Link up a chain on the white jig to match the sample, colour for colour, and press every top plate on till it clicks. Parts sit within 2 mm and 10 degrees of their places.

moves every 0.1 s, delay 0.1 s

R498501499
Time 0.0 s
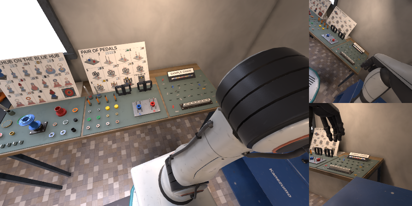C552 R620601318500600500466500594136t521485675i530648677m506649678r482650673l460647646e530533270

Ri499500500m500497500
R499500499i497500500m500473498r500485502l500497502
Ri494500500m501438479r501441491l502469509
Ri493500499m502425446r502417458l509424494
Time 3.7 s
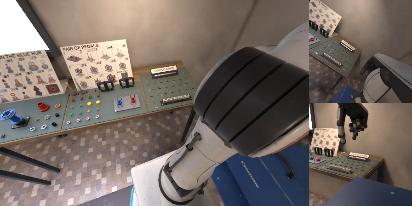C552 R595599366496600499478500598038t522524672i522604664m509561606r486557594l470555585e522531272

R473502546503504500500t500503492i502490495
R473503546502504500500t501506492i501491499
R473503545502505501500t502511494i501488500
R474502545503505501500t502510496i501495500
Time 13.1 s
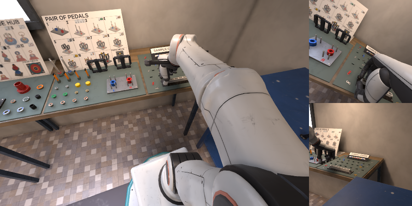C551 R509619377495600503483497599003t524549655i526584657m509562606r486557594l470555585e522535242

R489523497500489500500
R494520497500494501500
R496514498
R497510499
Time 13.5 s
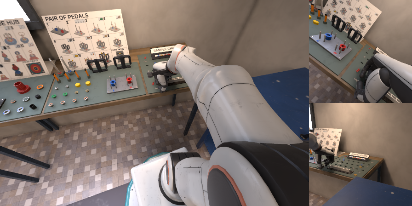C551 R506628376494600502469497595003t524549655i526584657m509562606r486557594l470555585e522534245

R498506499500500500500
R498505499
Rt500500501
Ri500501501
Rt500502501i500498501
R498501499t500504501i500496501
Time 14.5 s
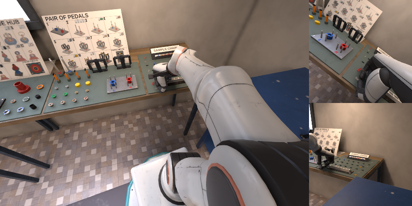C551 R506628376494600502469496595000t525554655i526578657m509561606r486557594l470555585e521534245

Rt500504500i500496500
Rt500501499i500498499r500500499
Rt500502497i500496497m500500496r500500496l500501497
Ri501496497m500499495l501500496
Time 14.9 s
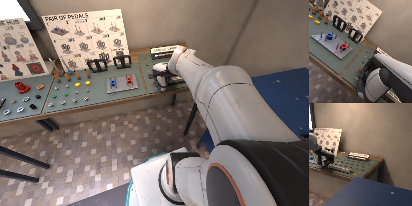C551 R506628376494600502469496595000t524556655i526576657m509561605r486557594l470555585e521534245

Rt501504498i501496498m500500495r500500496l501500496
Rm500500496r500500496l501500499
Rl501500499
hold
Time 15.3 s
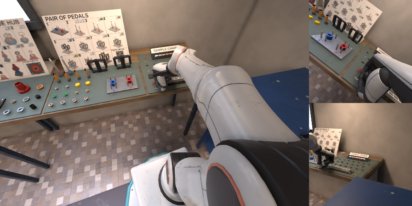C551 R506628376494600502469496595000t525556654i527574656m509561599r486557588l470556580e521534245

hold
Rl501499499
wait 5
R498500499
R498497499
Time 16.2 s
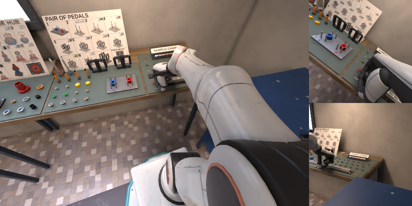C551 R506628376494600502469496595000t525556654i527574656m509561598r486557587l471555579e521534245

R498494499
R498491499
R498490500
R498490500l500499499
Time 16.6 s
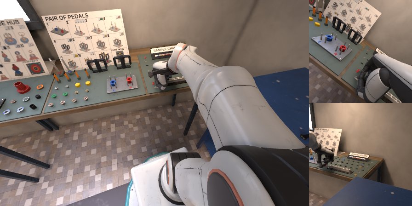C551 R506624376494600502469496595000t525557654i527574656m509561598r486557587l471555579e521534243

R498492499
R498494499
Rl500500499
R498500500
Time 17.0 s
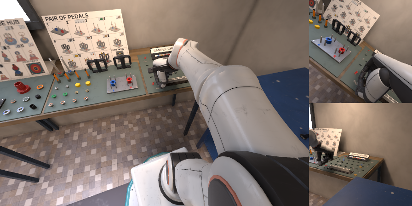C551 R506621376494600502469496595000t525557654i527574656m509561598r486557587l470554578e522535243

Rl501500499
hold
R498500500
R502494503
R507489507500499500500
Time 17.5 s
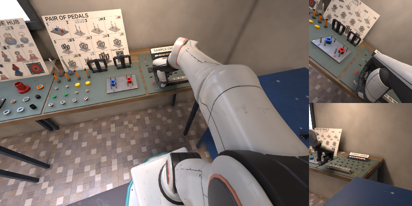C551 R506620376494600502469496595000t525557654i527574656m509561598r486557587l470554578e521534243

R515489514
R521494520500498500500
R523498522
R522500520500499499500
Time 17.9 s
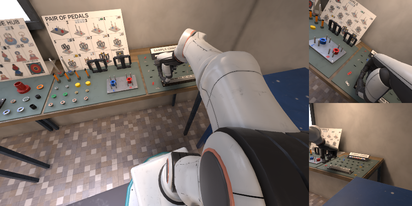C551 R514616383493600502467496594000t525557654i527574656m509561598r486557587l470554578e520533252

R518500517500499499500
R513501512
R506501506
hold
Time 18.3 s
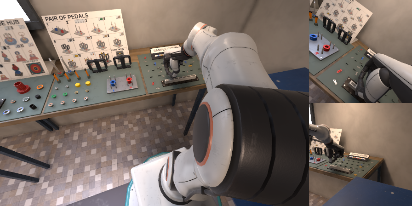C551 R521616390494600501466497594000t525557654i527574656m509561598r486557587l470554578e520532259

hold
hold
R509501502500503500500t500498501i499505501m499500503r500499505l500502506
R521501506500507500500t499492501i498511501
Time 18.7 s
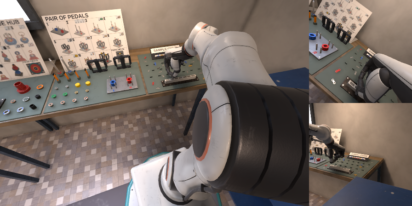C551 R522616390494600501466497594000t525557654i527574656m509561598r486557587l470554578e520531259

R531501509500510500500t500492501m500500503r500500503l500501505
R536501510500513499500i499506500m500500503r500501502l500500502
R540500512500515499500t500498500m500500503r500501502
R543500513500516499500m500501503
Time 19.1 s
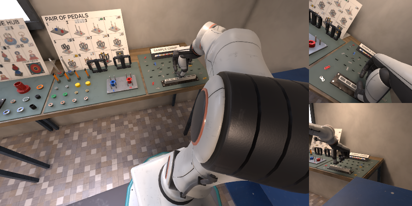C551 R536616394494600502482497598003t525549655i525585657m509561603r486557592l470555584e520531263

R544501513500516499500
R544500513501516499500
R543500513501516498500
R542501512500516498500
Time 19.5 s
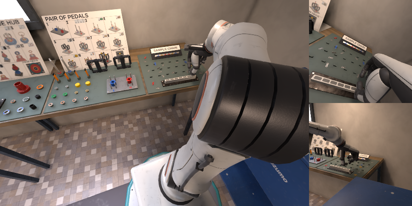C551 R556616400494600504506497600004t524548655i525585657m509562605r486557593l469555584e522531270

R538504511500514498500
R531507509500512499500
R522511506501509499500
R513512504501506498500
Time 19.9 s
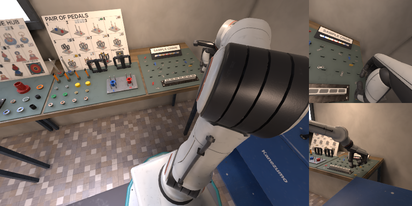C551 R571618404494600504525498597004t524548655i525585657m509562605r486557593l469555584e525532276

R505509501
R500503500
hold
hold
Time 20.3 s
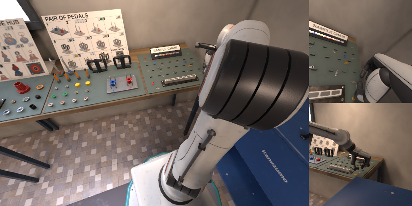C551 R574621405496600505529497596004t524548655i525585657m509562605r486557593l469555584e525532277

R496505501500497500500
R495510502500495500500
R496513502500494500500
R497512500500496500500
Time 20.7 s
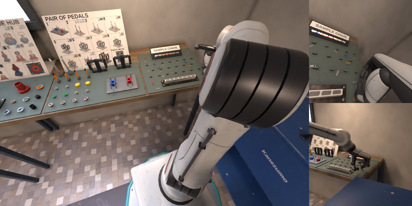C551 R573624406496600504524497597004t524548655i525585657m509562605r486557593l469555584e526532279

R498510499500498500500
R498507499
hold
hold
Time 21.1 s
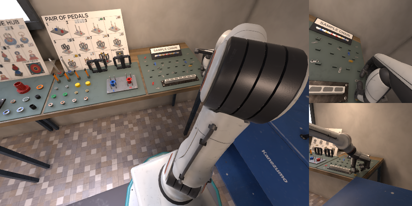C551 R573628406496600504521497598004t524548655i525585657m509562605r486557593l469555584e527532280

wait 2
Rt500503500i500497500
Rt500506500i501494500
hold
Rt500504500i501494500
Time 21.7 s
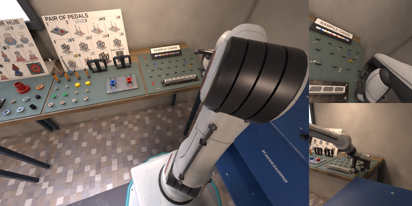C551 R573627406496600504521497598000t524552655i526581657m509562605r486557593l469555584e527532280

Rt500503500i500494500
Rt500503500i500495500
Rt500504499
Rt500500499i500498499
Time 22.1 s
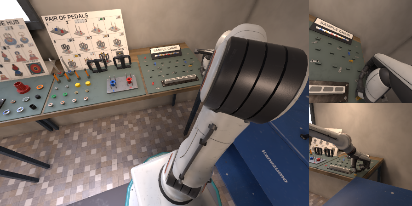C551 R573627406496600504521497598000t524556655i526576658m509562605r486557593l469555584e527532280

Rt501502498i501496497m500500498r500500498l501500498
Ri501496498m500499495r500500496l501501496
Rr500500496
Rt500502499i500498499m500500495r500500496l500501497
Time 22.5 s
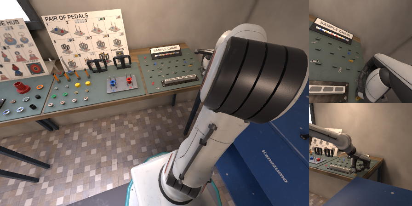C551 R573627406496600504521497598000t525556654i527574657m509562601r486557590l470556581e527532280

Rr499501497l500501497
Rl501499500
Rl501499500
Rl501499500
Rl501499500
hold
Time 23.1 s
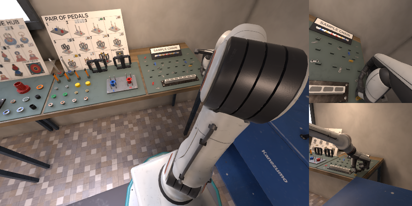C551 R573627406496600504521497598000t524556654i526574657m509562598r486558587l470555579e527532280

Rl501499500
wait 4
R499499499
R499497499
R499493499
R498490500
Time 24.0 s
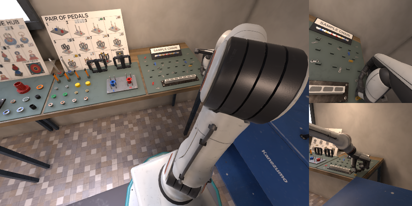C551 R573626406496600504521497598000t524556654i526574657m509562598r486558587l470555579e527532279

R498490500
R498490499
R499491499
R499493499
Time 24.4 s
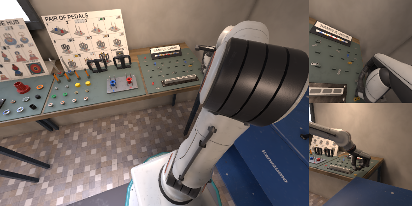C551 R572622406496600504521497598000t524556654i526574657m509562598r486558587l470555579e526532278

R499497499
hold
hold
R493494498500499500500
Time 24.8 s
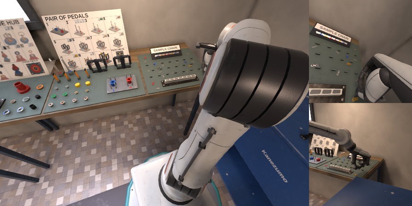C551 R573620406496600504521497598000t524556654i526574657m509562598r486558587l470555579e526532278

R486488496
R476488492
R467494489500498500500
R459497487
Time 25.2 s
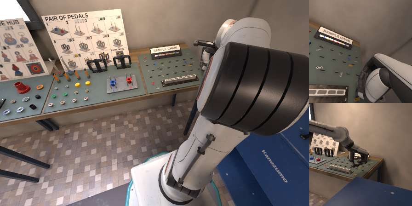C551 R565616404495600504520497598000t524556654i526574657m509562598r486558587l470555579e523531271

R454500485500498500500
R452501484499497500500
R452501484499497500500
R452501485
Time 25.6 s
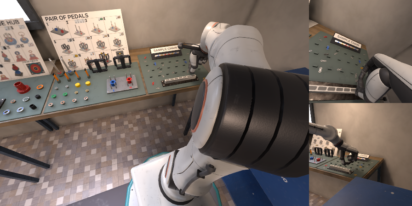C551 R546616398496600505516496599000t524556654i526574657m509562598r486558587l470555579e519531260

R454501485499498501500
R459501486499497501500
R464501488
R472501491
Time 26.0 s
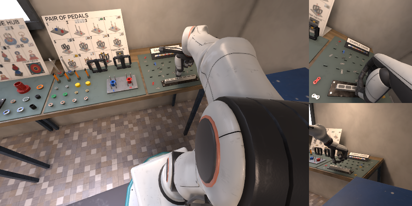C551 R528616392496600505513496599000t524556654i526574657m509562598r486558587l470555579e520532252

R479501494499499501500
R488501497
hold
R498502499
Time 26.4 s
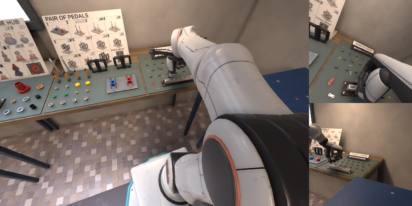C551 R521616390496600504512496599000t524556654i526574657m509562598r486558587l470555579e521533251

hold
R498501499
hold
R497503497500500498500
